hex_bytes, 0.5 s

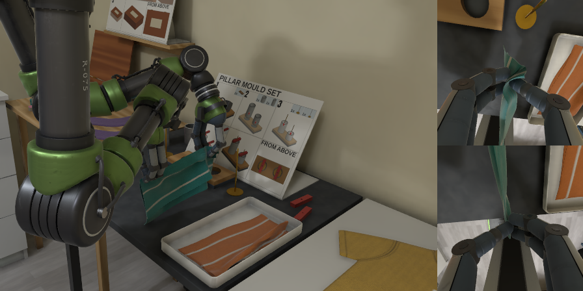R -143 448 877, 0 100 1, 69 1 -72, 0, tips 0 -4 142, 12 7 144, -12 8 144. L -6 447 1023, -2 100 2, 73 2 -68, 0, tips 0 7 143, 12 -8 145, -12 -8 145. Base. Camera 1394, 2 39 92, 100 -5 0

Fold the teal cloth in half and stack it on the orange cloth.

86DB947CC83086B7ECFFF800800800800800800800800800848BF87C086787A859FF0800800800800800800800800800800800800
